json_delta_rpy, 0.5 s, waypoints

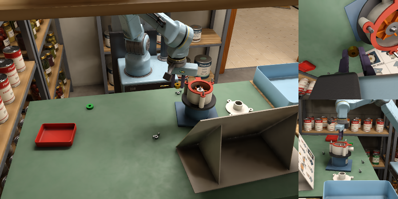R 587 70 159, 0 -1 -100, 35 94 -1, 23. Base. Camera 1390 -173 721, -78 14 -61, 17 98 1

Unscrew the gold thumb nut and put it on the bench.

{"arm": {"position": {"x": -9.2, "y": -70.0, "z": -96.5}, "rotation": {"roll": -0.1, "pitch": 0.1, "yaw": -20.0}, "grip": 0.00}, "base": {"forward": -0.1, "left": -0.1, "turn_left": 0.0}}
